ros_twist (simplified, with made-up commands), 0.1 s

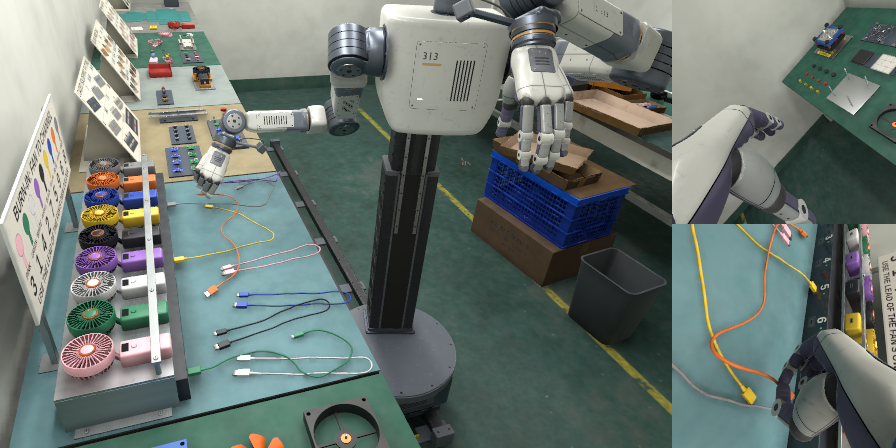R -9 -604 52, -10 -42 -90, 99 -7 -7, 0, tips 18 39 107, 20 51 108, 7 45 64, -10 43 56, -22 42 51. L 607 -15 498, 0 0 -100, -100 0 0, 96, tips 15 12 123, 21 -106 124, 4 -106 125, -13 -107 122, -28 -104 102. Base. Camera 1285 -321 791, -84 6 -54, 4 100 5

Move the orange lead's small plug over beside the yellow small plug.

right_twist: {linear: {x: 0.081, y: 0.047, z: -0.098}, angular: {x: 0.06, y: -0.15, z: -0.37}}
right_gripper: {position: 0.000}
right_thumb: {thumb_x: 0.000, thumb_y: 0.000, thumb_z: 0.000}
right_index: {index_x: 0.000, index_y: 0.000, index_z: 0.000}
right_middle: {middle_x: 0.000, middle_y: 0.000, middle_z: 0.000}
right_ring: {ring_x: 0.000, ring_y: 0.000, ring_z: 0.000}
right_little: {little_x: 0.000, little_y: 0.000, little_z: 0.000}
left_twist: {linear: {x: 0.000, y: 0.000, z: 0.000}, angular: {x: 0.00, y: 0.00, z: 0.00}}
left_gripper: {position: 0.096}
left_thumb: {thumb_x: 0.000, thumb_y: 0.000, thumb_z: 0.000}
left_index: {index_x: 0.000, index_y: 0.000, index_z: 0.000}
left_middle: {middle_x: 0.000, middle_y: 0.000, middle_z: 0.000}
left_ring: {ring_x: 0.000, ring_y: 0.000, ring_z: 0.000}
left_little: {little_x: 0.000, little_y: 0.000, little_z: 0.000}
cmd_vel: {linear: {x: 0.000, y: 0.000}, angular: {z: 0.00}}
